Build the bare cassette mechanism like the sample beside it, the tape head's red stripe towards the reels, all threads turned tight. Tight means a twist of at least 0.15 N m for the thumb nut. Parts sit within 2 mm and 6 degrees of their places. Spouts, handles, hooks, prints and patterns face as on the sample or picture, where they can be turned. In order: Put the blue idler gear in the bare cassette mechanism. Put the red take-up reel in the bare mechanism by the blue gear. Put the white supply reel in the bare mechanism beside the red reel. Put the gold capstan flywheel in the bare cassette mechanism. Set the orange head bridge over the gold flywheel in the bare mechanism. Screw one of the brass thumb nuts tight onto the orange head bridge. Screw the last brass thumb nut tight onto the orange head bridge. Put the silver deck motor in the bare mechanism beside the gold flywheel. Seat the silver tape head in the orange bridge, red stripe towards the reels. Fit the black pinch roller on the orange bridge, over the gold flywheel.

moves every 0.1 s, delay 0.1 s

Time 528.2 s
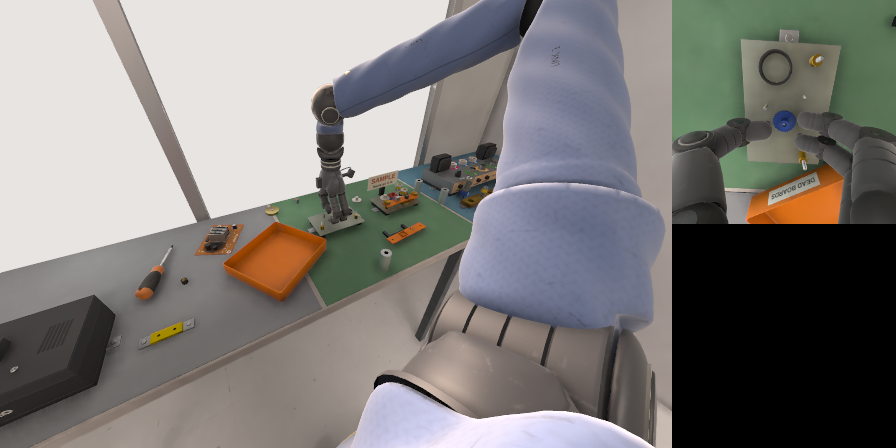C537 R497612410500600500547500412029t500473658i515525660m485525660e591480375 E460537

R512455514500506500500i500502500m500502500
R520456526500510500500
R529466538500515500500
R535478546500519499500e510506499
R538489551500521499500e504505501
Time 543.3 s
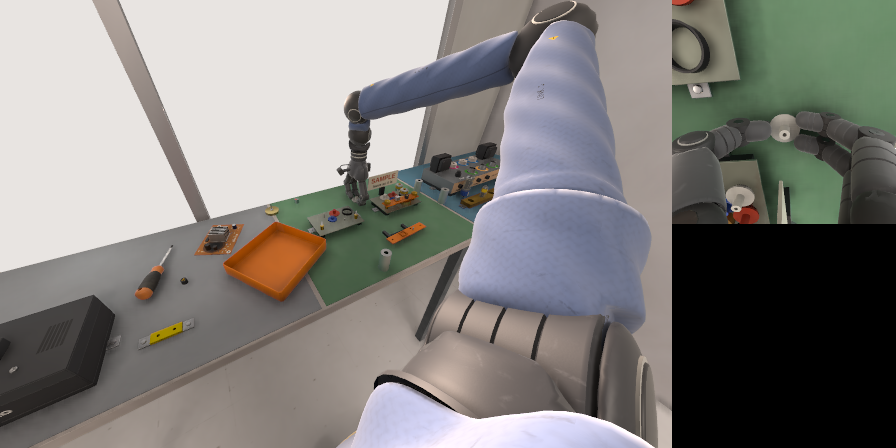C537 R521622449500600500466500594026t500474658i515522660m485523660e599497381 E460537

R500495499m500498500
R500492499
R500485498t500502500i500498500
R498479496
R493470491m500498499
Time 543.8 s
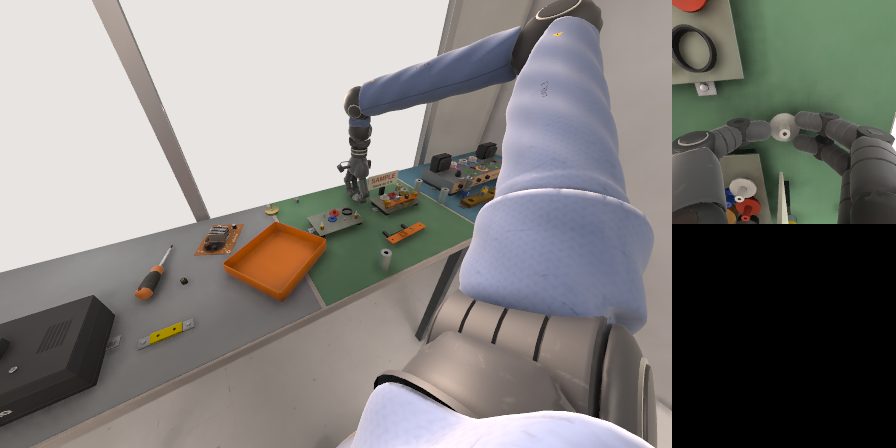C537 R521618449500600500466500594025t500474658i515521660m485522660e599496380 E460537

R485464483t500503499i500498499
R474468469
R463476457
R459487452i500497499m500497499
R458495452t500504499
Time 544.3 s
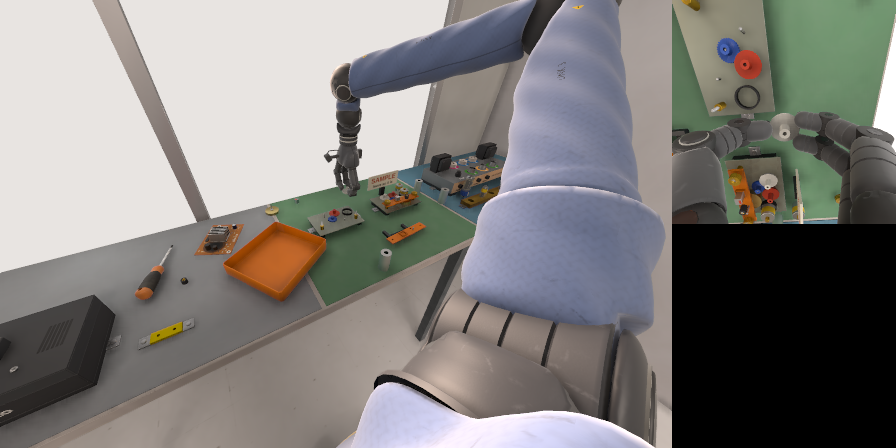C537 R508604435500600501466499594024t500475658i515521660m485522660e597488377 E460537

R461502456
R466506461
R475509469
R482511477
R489511486
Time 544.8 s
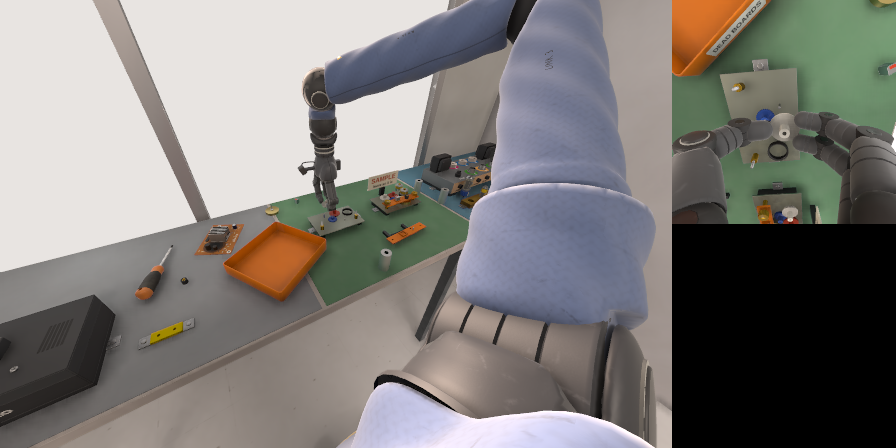C537 R491606415501600500466500594024t500475659i515521660m485522660e588483378 E460537

R495509494
R498506498500500501500
R500503498
R500500498
hold
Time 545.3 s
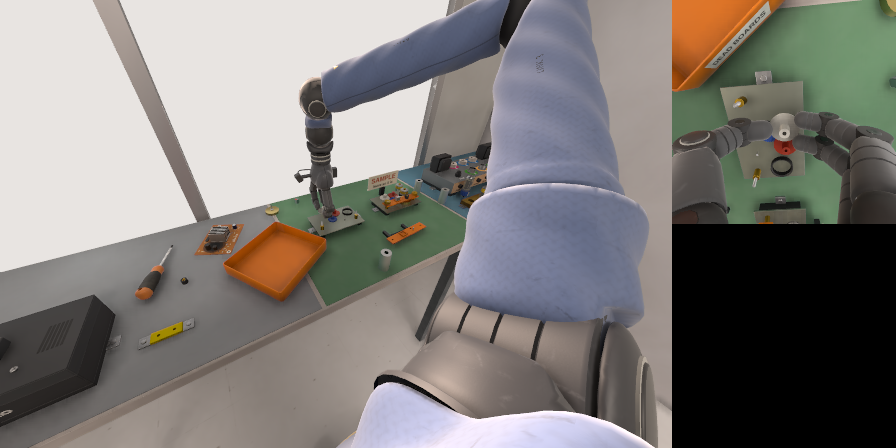C537 R489610413500600500466500594024t500475659i515521660m485522660e586484380 E460537

hold
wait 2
R501502499
R501505499
R501507499
R500506499
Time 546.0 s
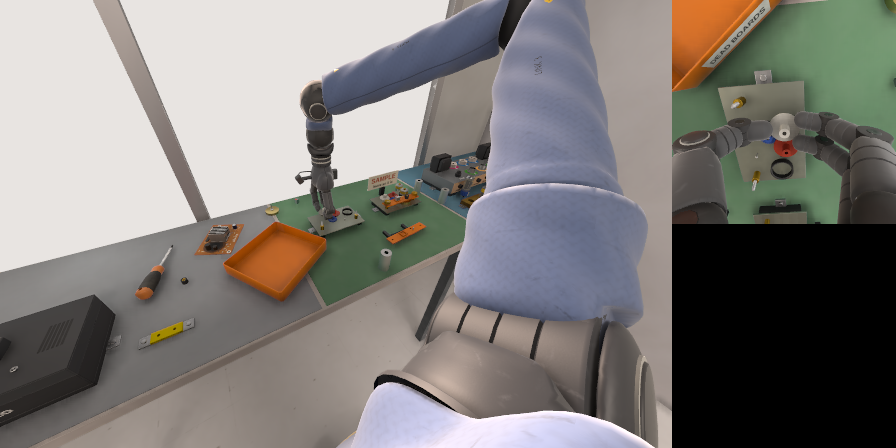C537 R489612413500600500466500594024t500475659i515521660m485522660e586485381 E460537

R500505498
R499505498
R499505499
R500504499
R500502498
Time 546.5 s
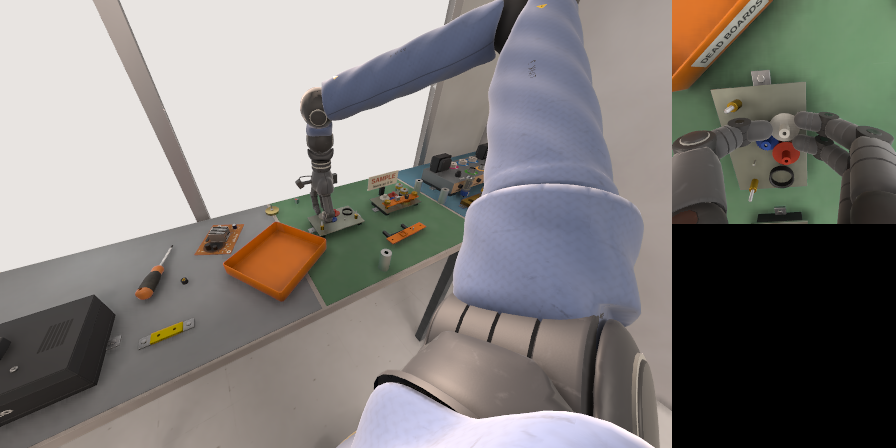C537 R489616413500600500466500594024t500475659i515521660m485522660e585487382 E460537

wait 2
R500500499t500503498i500498499m500498499
Rt500501500i500499500m500499500
Rt500499500i500501500m500501500
Rt500498500i500502500m500503500
Rt500496500i500504500m500504500
Rt500496500i500505500m500504500
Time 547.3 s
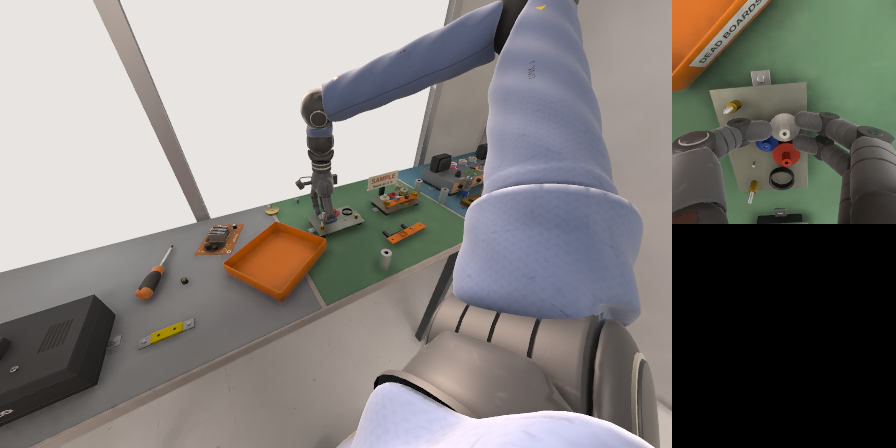C537 R489616413500600500466500594026t500474658i515522660m485523660e585487382 E460537

Rm500503500
Rt500499500i500503500m500502500
hold
hold
Rt500501500
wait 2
R500495499
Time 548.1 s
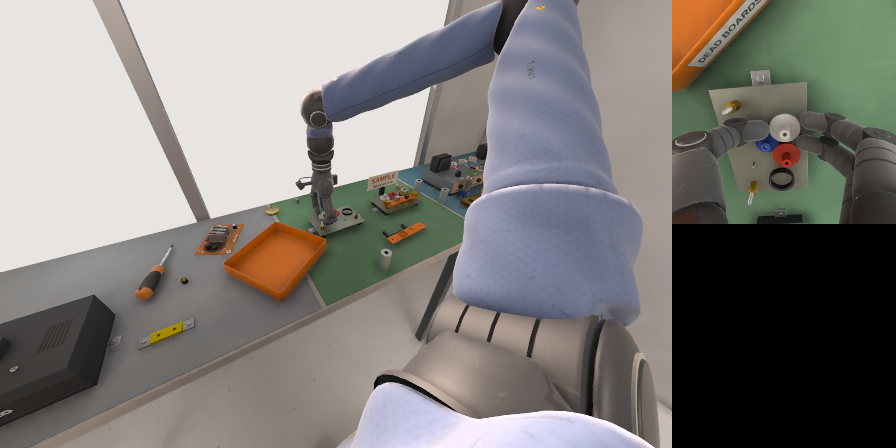C537 R489617413500600500466500594034t500471658i515528660m485527660e585487382 E460537

R500491499t500496500i500504500m500504500
R500484498t500491503i500509504m500510504e503499498
R497480499500499500500e501497498
R486479503500495500500t500495502
R473481508500487499500
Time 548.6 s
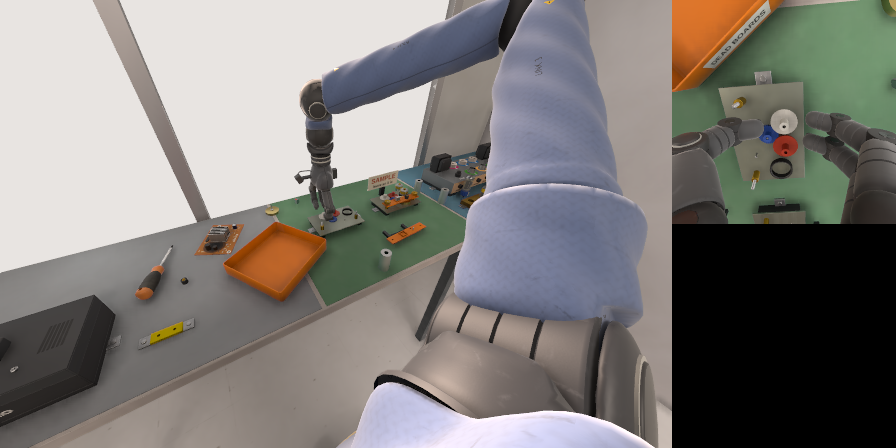C537 R488610413499600500464500593050t500463661i515535664m485536664e586486381 E460537

R456486513500472499500i500501500
R444492517500457500500
R439497519500450500500
R439500519500450500500t500499501e433493505
R444503517500453501500e447512513
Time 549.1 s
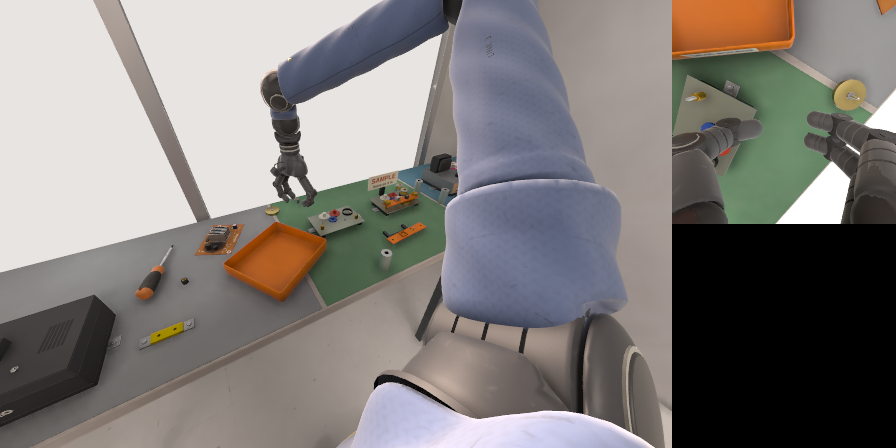C537 R463606422501600500414501551052t500462661i515537664m485537664e559476382 E460537

R450505515500458501500e463531522
R462508513500465501500e472533522
R471511509500473501500e477526516
R482510504501482501500e486520511
R491508501501489501500e495517509
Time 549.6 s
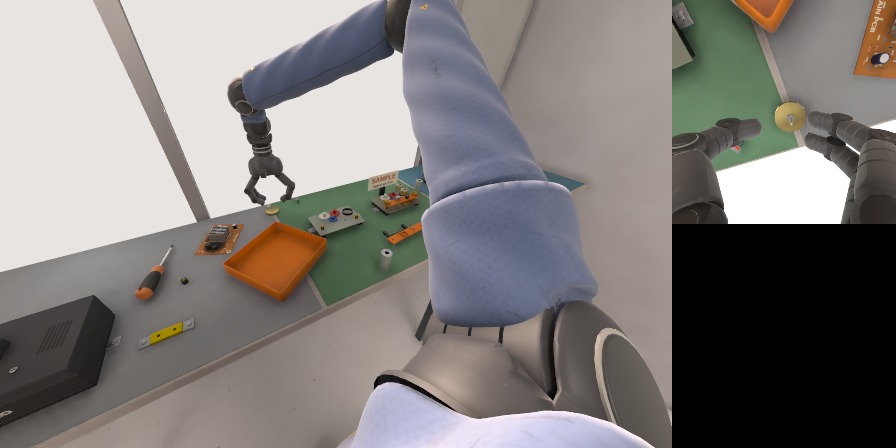C537 R441611430501600499401501488053t500461662i515537664m485537664e538485389 E460537

R498504500501495501500e499511506
R500501499e499506504
R500500498500500500500
hold
hold
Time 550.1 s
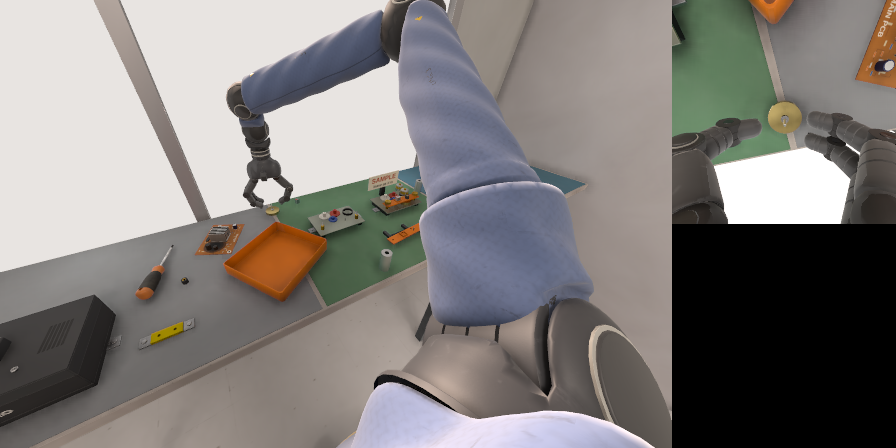C537 R440613430500600500402500481053t500461662i515537664m485537664e537489391 E460537

hold
R500503499
R500509499
R500514499
R499514499
R500511499
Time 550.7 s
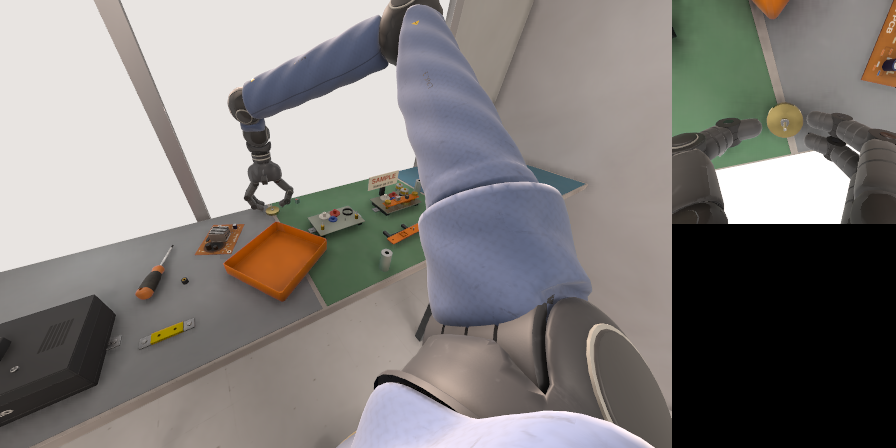C537 R440617430500600500402500482053t500461662i515537664m485537664e536491392 E460537

R500506498
R500502498
hold
Rt500503497i500496496m500496496
Rt500505496i500495496m500495496
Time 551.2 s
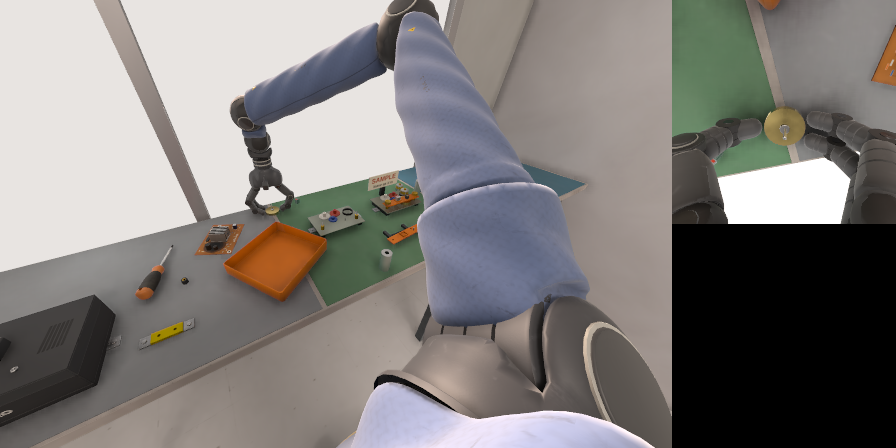C537 R440621430500600500402500482053t500461662i515537664m485537664e535493393 E460537

hold
Ri500496499m500497499
Rt500501500i500495500m500495500
Rt500501500i500495500m500495500
Rt500503500i500501500m500495500
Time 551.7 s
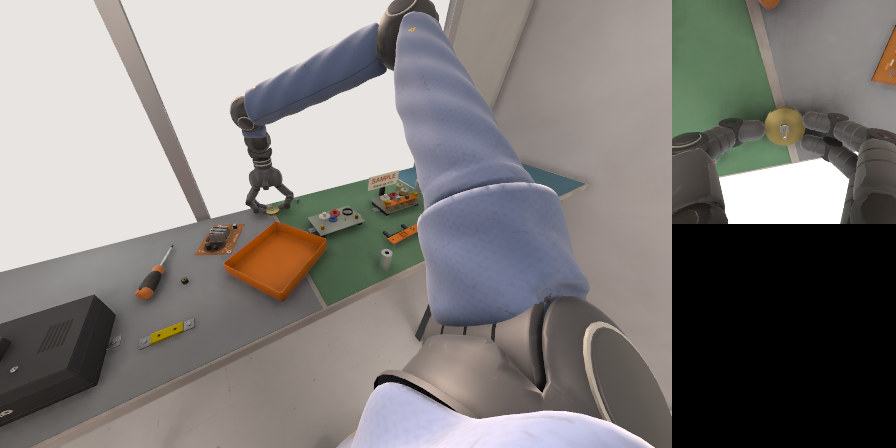C537 R440621430500600500402500482041t500466658i515530660m485531660e535493393 E460537

Rt500504499i500499499m500499499
Rt500507498i500497498m500497498
Rt500508498i500496499m500496498
Rm500495498
Ri500495499
Rt500507497i500494498
hold
Rm500494497
hold
R500496499
R500493499t500508497m500493497
R500487498
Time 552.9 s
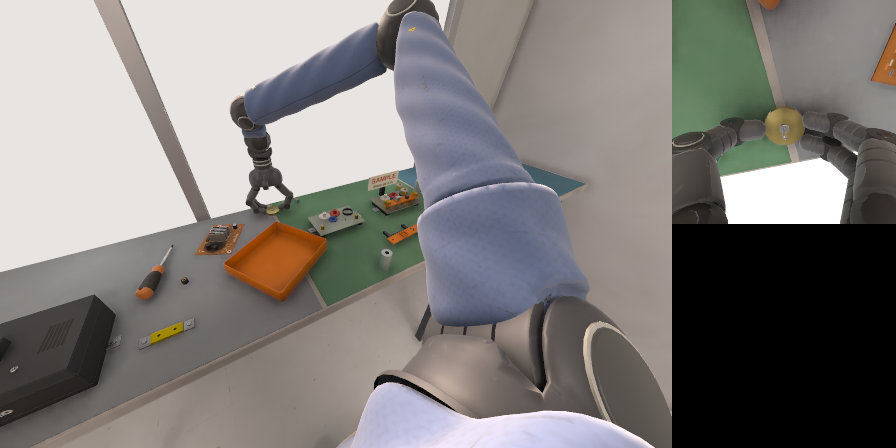C537 R440620430500600500402500482040t500467659i515530660m485531661e535493393 E460537

R502481497i500493498
R509474496500498500500
R520470493500496500500t500509496
R536473488500492500500e538490494
R550479484500488500500
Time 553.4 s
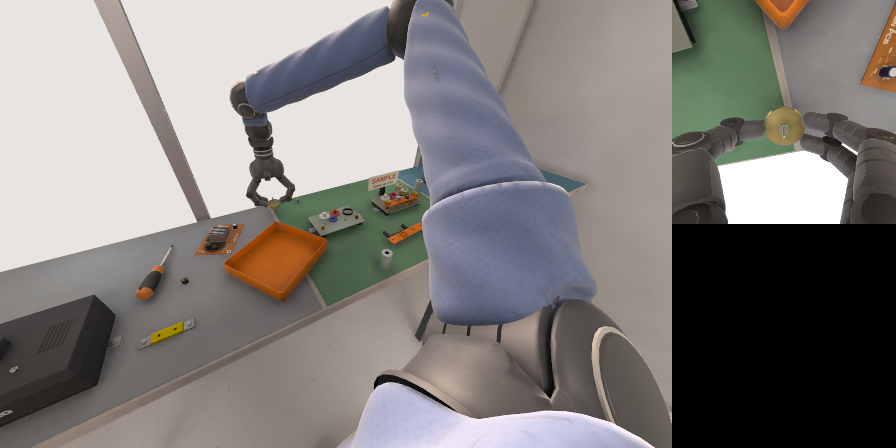C537 R444610429500600500402500479040t500467659i515530660m485531661e541487390 E460537

R558487482500486499500
R559493481500485499500
R559497481500484499500
R560498481500484499500e558510490
R559499481500485499500
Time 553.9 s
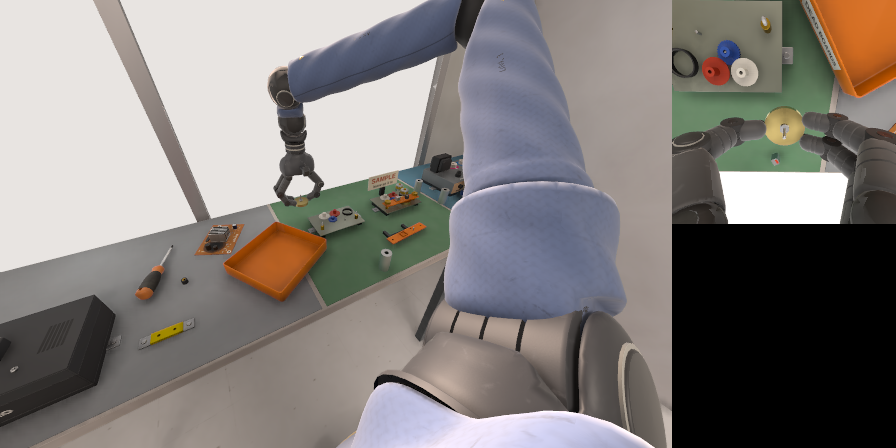C537 R473605420499600501411500454040t500467659i515530660m485531661e572484385 E460537

R557500482499486498500
R550501484499487498500e541501483
R542502486500489498500e534498482
R533504489500491499500e527503487
R525506491500493499500e519502490
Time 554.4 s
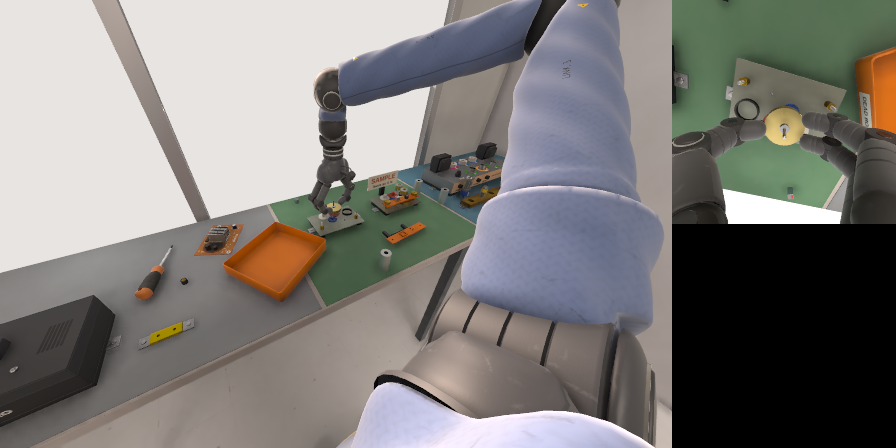C537 R500606411500600501425500434040t500467659i515530660m485531661e599487376 E460537

R515506495500496499500e507496493
R507505497500498499500e500494496
R503503498e498497499
R501501499
R500500499
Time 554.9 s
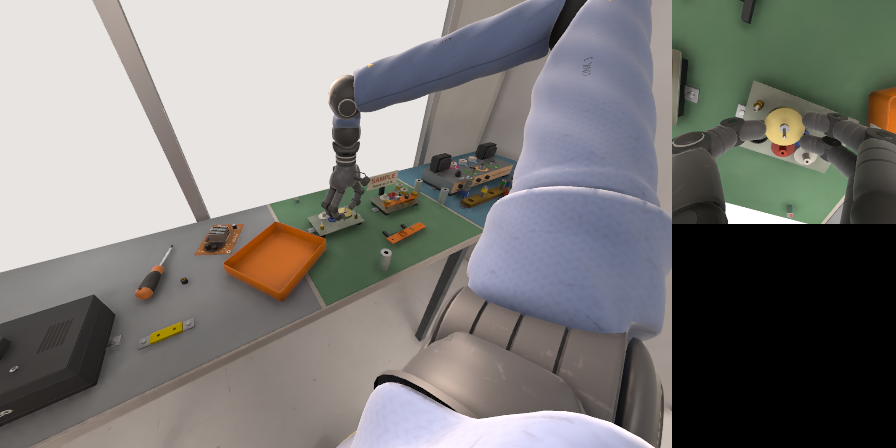C537 R508610409500600501430501428040t500467659i515530660m485531661e603486372 E460537

hold
hold
hold
hold
R500501498498500499500
R500504498497500498500
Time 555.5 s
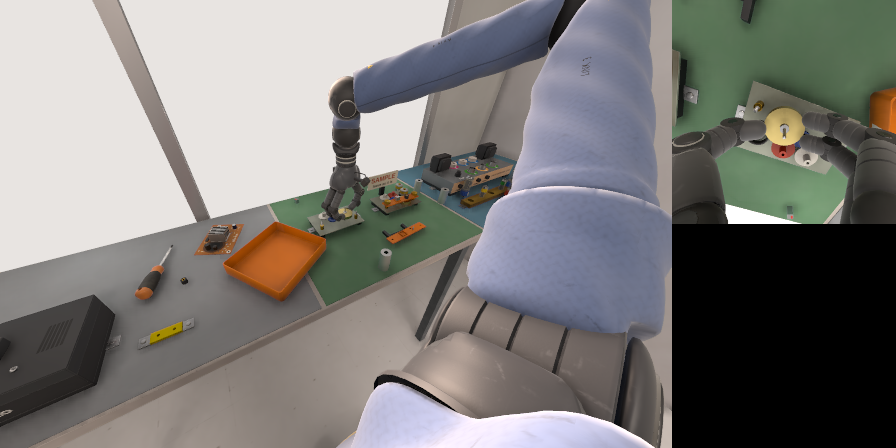C537 R508610409500600501430501428040t500467659i515530660m485531661e603486372 E460537

R499506499
R499505499499500499500
R500504498
R500504498
R500504498
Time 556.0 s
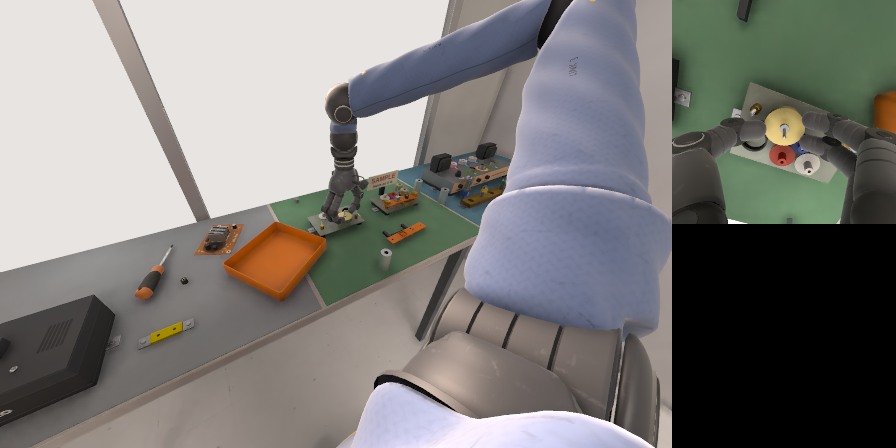C537 R508614409503600497430500428040t500467659i515530660m485531661e600486374 E460537

R500503499
R500501499
hold
hold
R500499498t500507497i500495498m500495498
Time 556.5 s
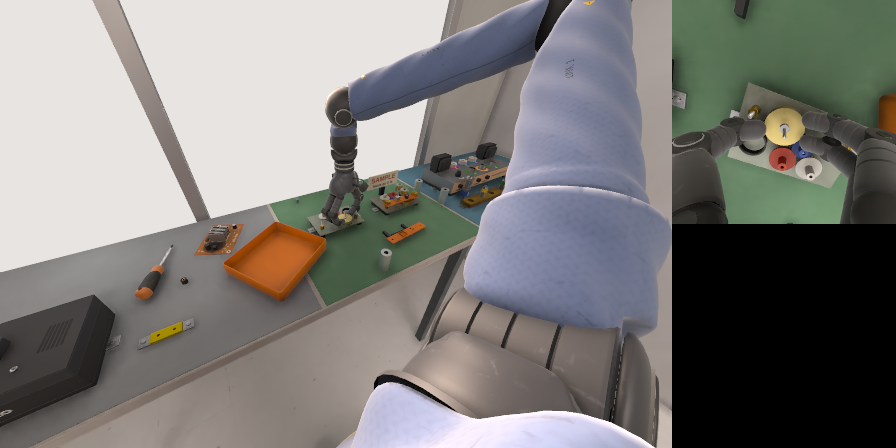C537 R508616409503600497430500428040t500467659i515530661m485531661e600486375 E460537

Rt500502499i500498499m500498499
Rt500499500i500501500m500501500
Rt500498500i500502500m500502500
Rt500496500i500504500m500504500
Rt500496501i500505501m500505501
Rm500503501
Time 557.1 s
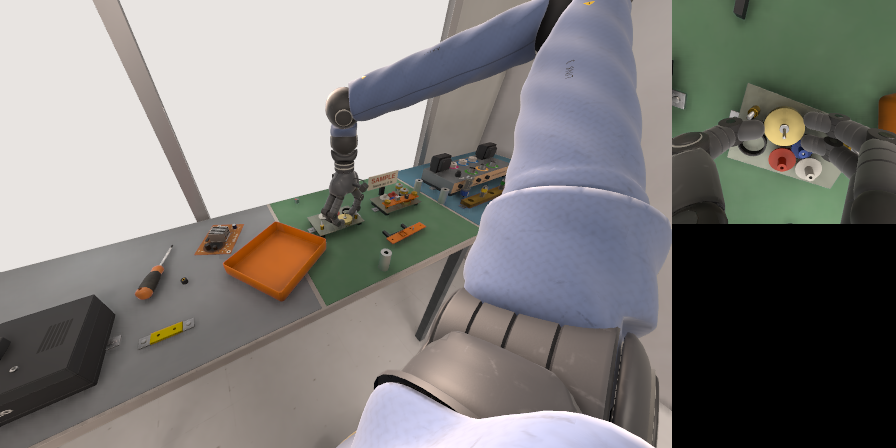C537 R508616409503600497430500428046t500464659i515533661m485533661e600487375 E460537

hold
hold
hold
R500495499m500501501
R500492499
R499487499
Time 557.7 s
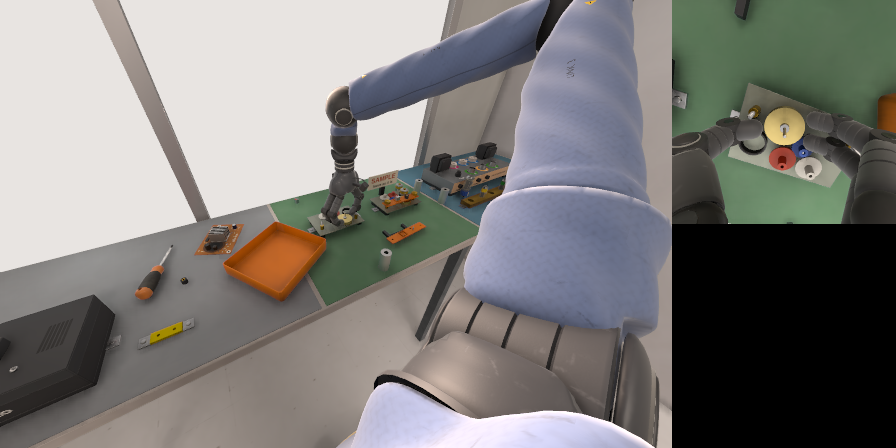C537 R508615409503600497430500428050t500463660i515536661m485536662e600486375 E460537

R501484498500499500500t500505498i500496498m500496498
R508481496500498500500t500506498i500495498m500495498
R517481494500495500500i500495499
R529485492500485501500i500495500m500495500
R539491490500475501500t500503500i500499500m500499500
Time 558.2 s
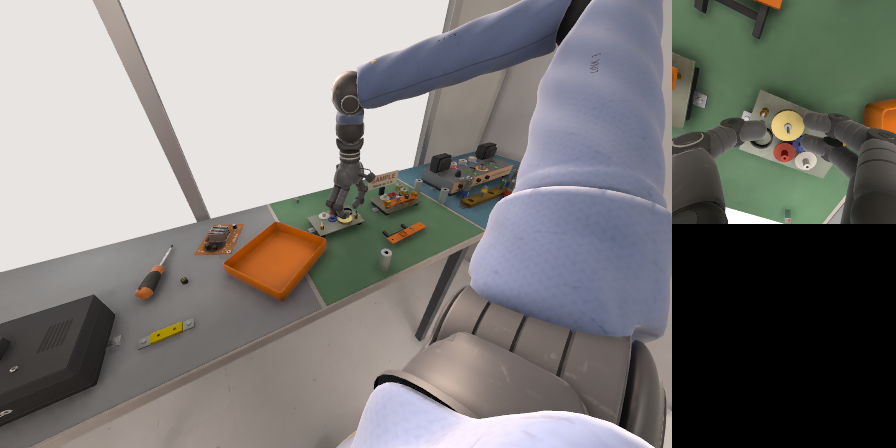C537 R513607408502600498435500424040t500468658i515531660m485531660e605484371 E460537

R540496489500472500500i500499500m500498500
R536499490500474500500t500502500i500499500
R532500491500476499500t500504499i500496499m500496499
R531501491500476499500t500499500i500499500m500499500e526508482
R532501491500475499500t500499500e519490474
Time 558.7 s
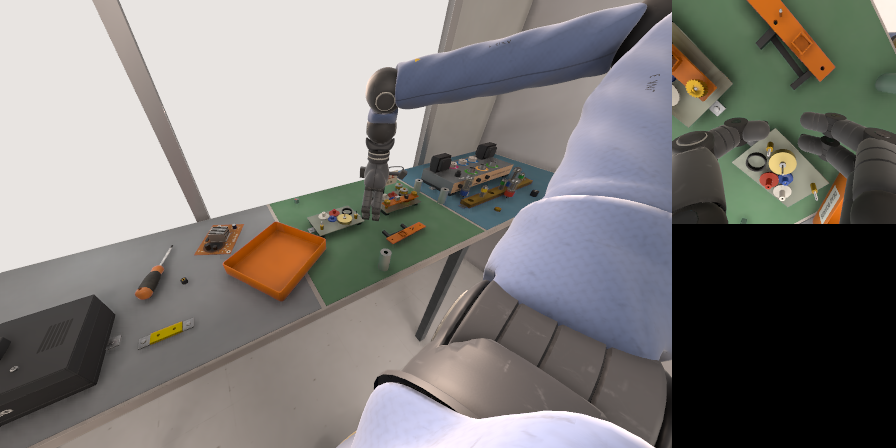C537 R532606403501600499477499403033t500472658i515527659m485528660e625493360 E460537

R533501490500474500500t500498501e512473466
R534501490500474500500e506463463
R536502490500473500500e509472464
R539504489500471500500e517488467
R535505491500473500500e519498473
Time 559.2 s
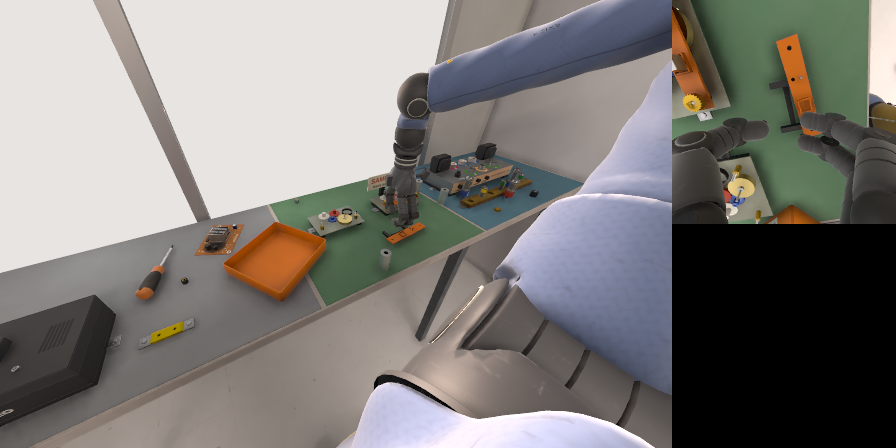C537 R550608399500600499527499404035t500470659i515528660m485528660e633481343 E460537

R528505492501478500500e514500479
R518505494500485500500
R510504496500491499500
R504503498500495499500
hold
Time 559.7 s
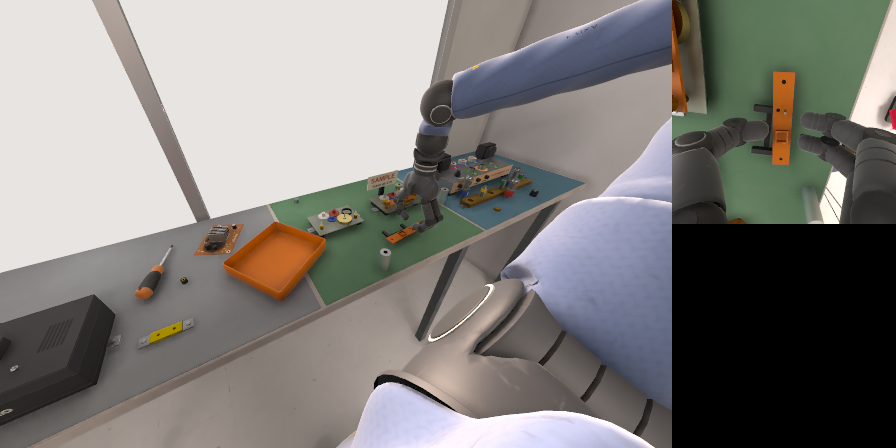C537 R561611396500600500555500416035t500470659i515528660m485528660e639479333 E460537

R500500499
hold
hold
hold
R499503499
R498509499
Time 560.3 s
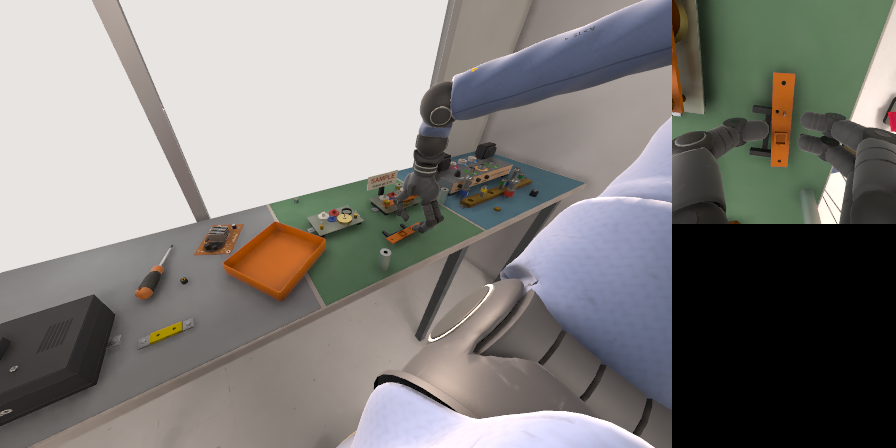C537 R562612396500600500555500417035t500470659i515528660m485528660e639480333 E460537

R498514499
R499515499
R499511499
R499506499
R500502498
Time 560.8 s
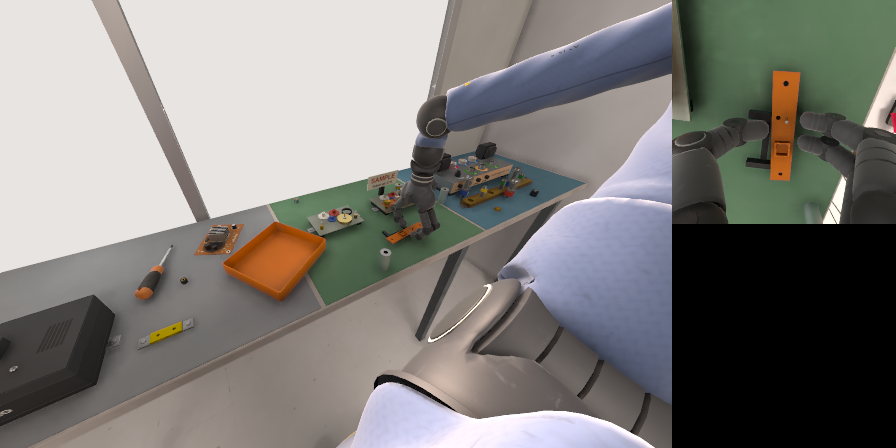C537 R561619396500600500555500417035t500470659i515528660m485528660e639484337 E460537

hold
R500498499
Rt500505500i500496500m500496500
Rt500506500i500495500m500495500
Rm500495500
Rt500503500i500495500m500495500
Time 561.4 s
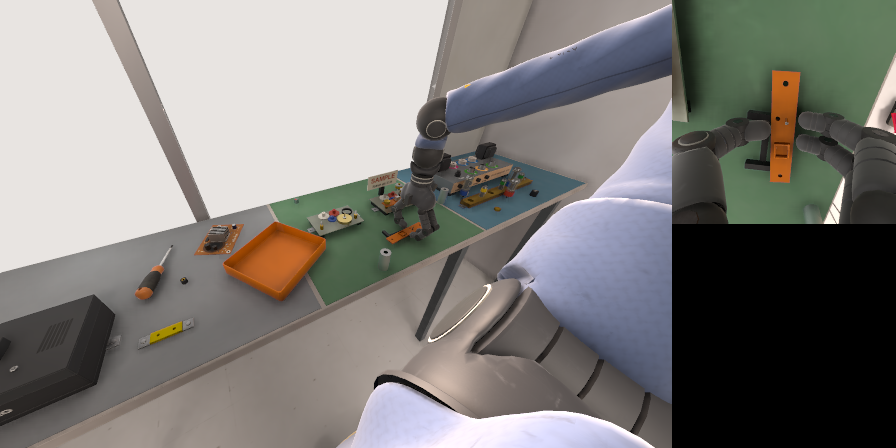C537 R561620396500600500555500417028t500474659i515525660m485525660e639484338 E460537

Rt500502500i500495500m500495500
Rt500502500i500495500m500495500
Rt500499499i500500499m500499499
Rt500502498i500499499m500499499
Rm500499499
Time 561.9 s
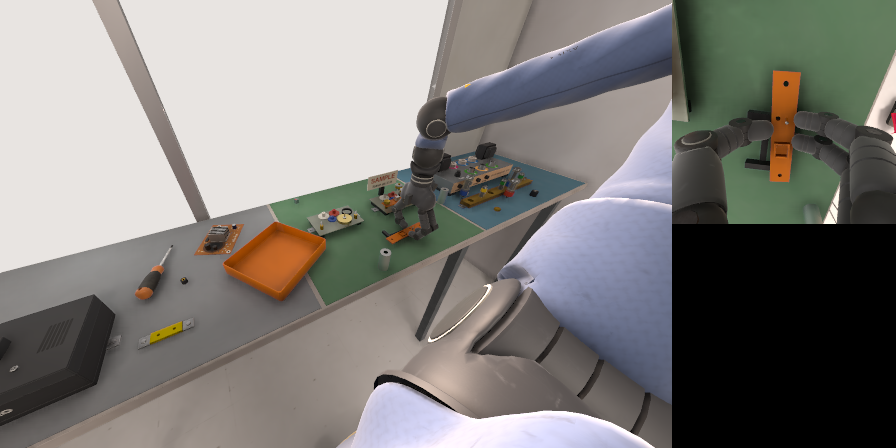C537 R561620396500600500555500417022t500476659i515521660m485521660e639484338 E460537

Rt500504498i500497499m500497499
Rt500504498i500496499
hold
hold
R500495499
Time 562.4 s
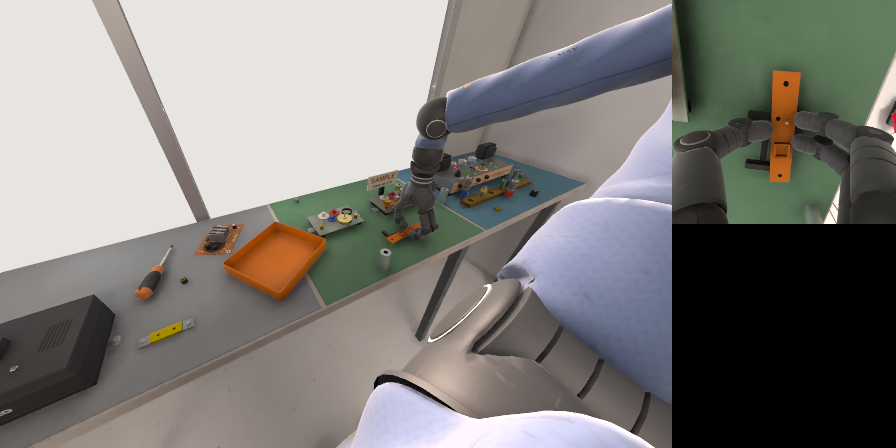C537 R561620396500600500555500417022t500476658i515521660m485521660e639484338 E460537

R499491499
R498485498
R495481499500501500500
R482476502
R468475505500501500500
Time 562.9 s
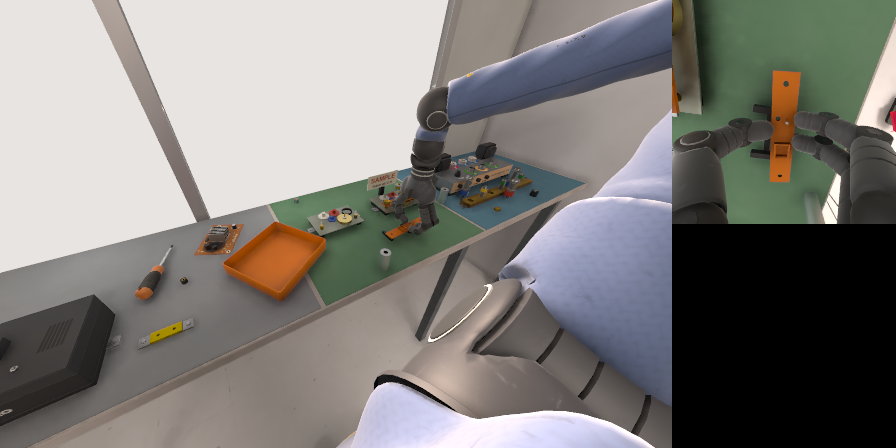C537 R559613397500600500555500416022t500476658i515521660m485521660e638482336 E460537

R459480506500502500500e484505527
R455487506500502500500e480507532
R455491507500502500500
R455493507500502500500
R455494506
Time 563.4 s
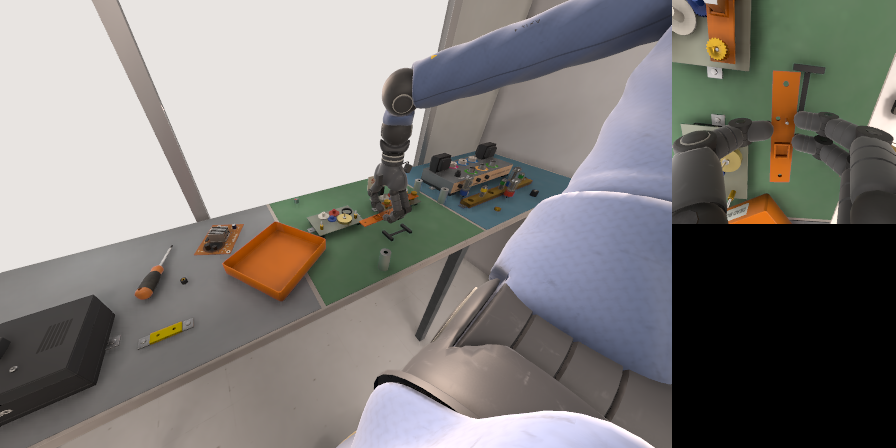C537 R537605400501600500552499415022t500476658i515521660m485521660e627480348 E460537

R455495506500502501500
R454496507500502501500
R454498507500502501500
R460499506500502500500e468501523
R469500505
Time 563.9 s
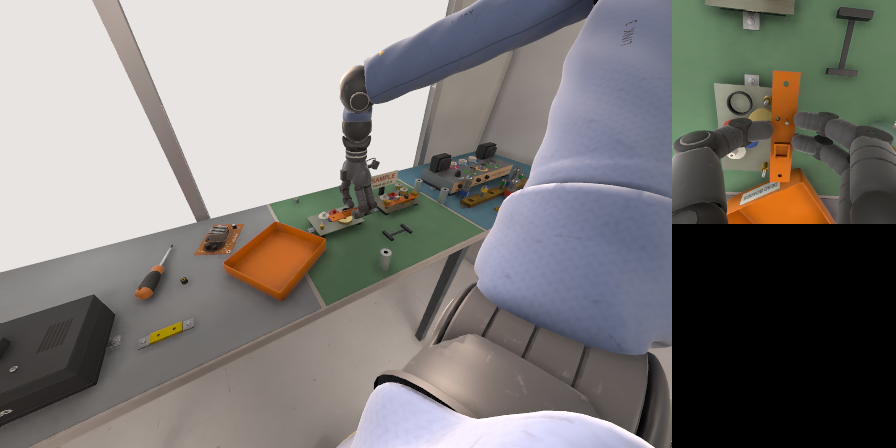C537 R513604405502600499549498413022t500476658i515521660m485521660e605473362 E460537

R481503502
R490503500
R496502499
R499501499500501501500
R500501499
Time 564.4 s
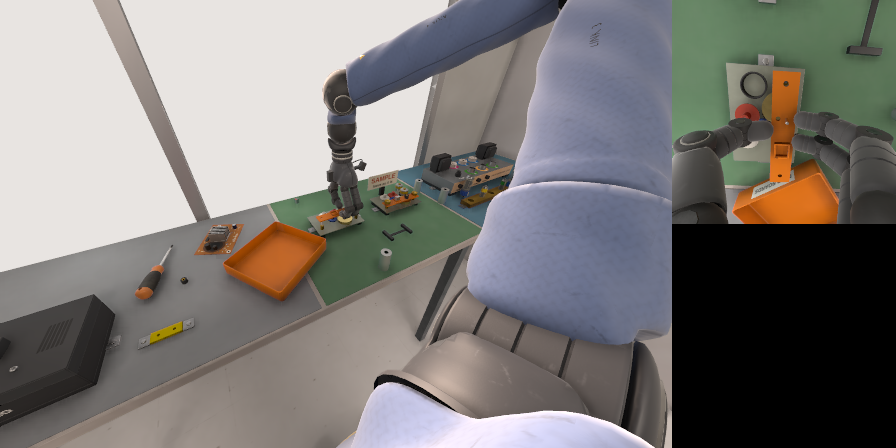C537 R506606406502600499548498412022t500476658i515521660m485521660e596473367 E460537

hold
hold
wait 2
R500501499499500499500
R501505499498500499500
R500506500
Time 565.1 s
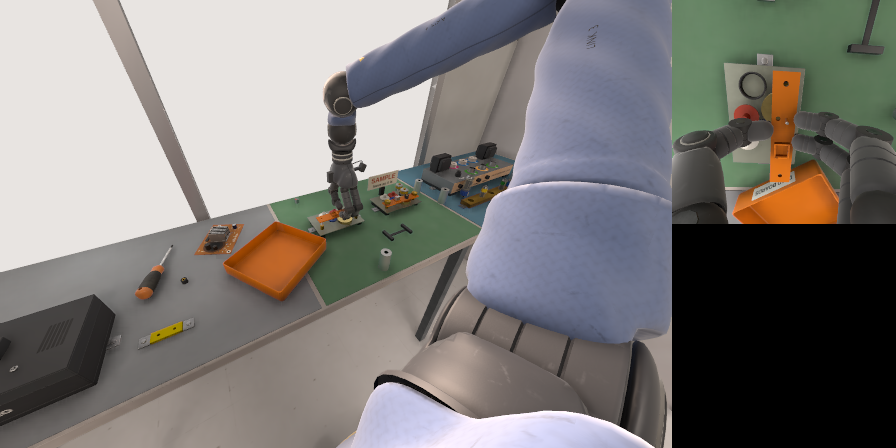C537 R506607406502600498548497412022t500476658i515521660m485521660e596474368 E460537

R500505499
R500504498500500500500
R500504498
R500504499
R500504499t500504499i500495498
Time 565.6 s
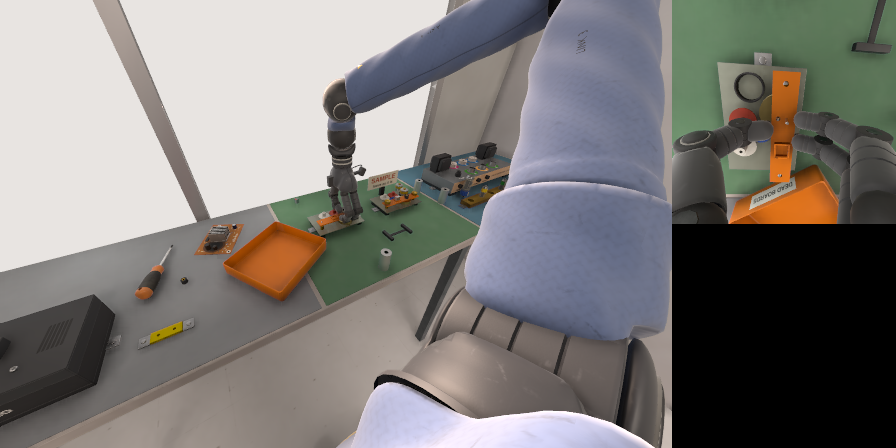C537 R506611406503600497548496412022t500476658i515521660m485521660e595475369 E460537

R500504499
R500503498
hold
hold
R500499499
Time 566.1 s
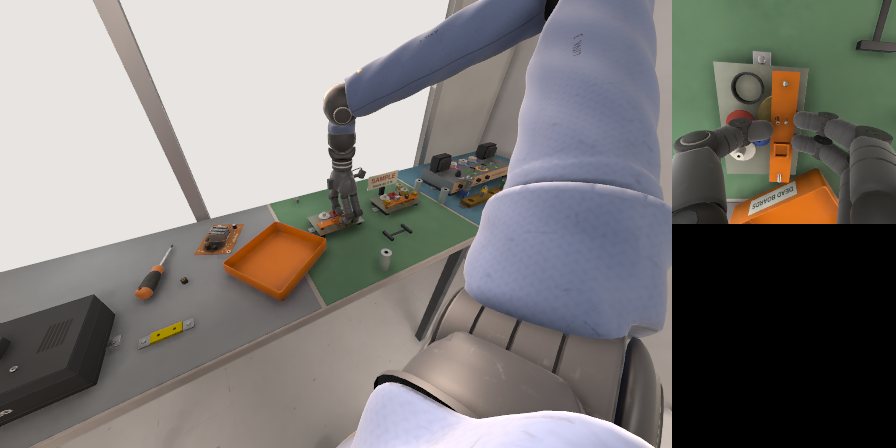C537 R506613406502600497548496412022t500476659i515520660m485520660e594476370 E460537

hold
hold
Rt500502499i500498499m500499500
Rt500500499i500499500m500499500
Rt500498500i500502500m500502500
Rt500497500i500503500m500503500
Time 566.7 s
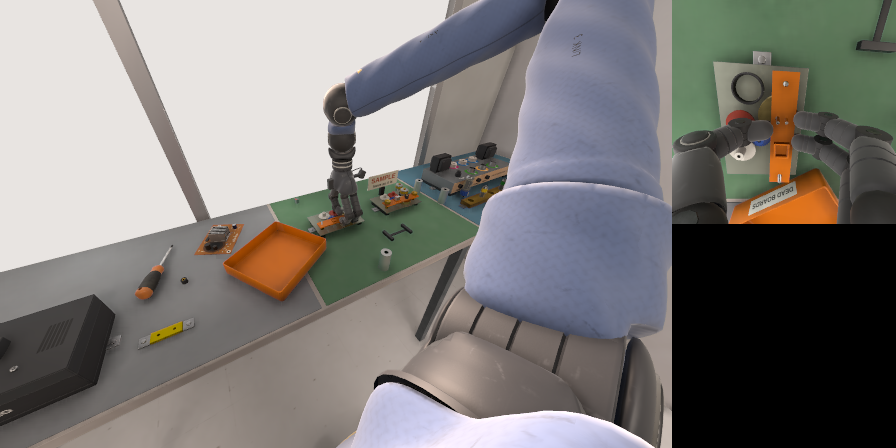C537 R506613406502600497548496412022t500475659i515520660m485520660e594476370 E460537

Rt500496501i500504500m500504500
Ri500503500m500503500
R499499499t500497500
hold
Rt500498500
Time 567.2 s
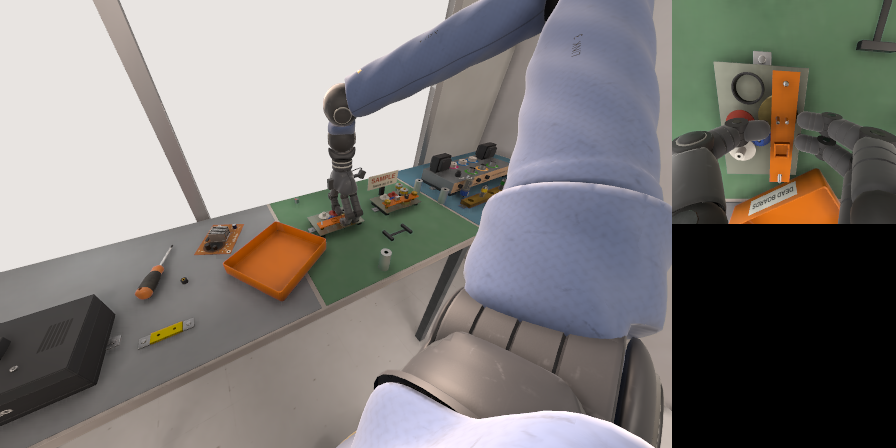C537 R506613406502600497548496412030t500472659i515524660m485524660e594476371 E460537

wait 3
R500496499t500499501
R500492498
R500486498501500500500t500501500i500501500m500501500
R500481498502500501500t500502500
R500476498t500502499
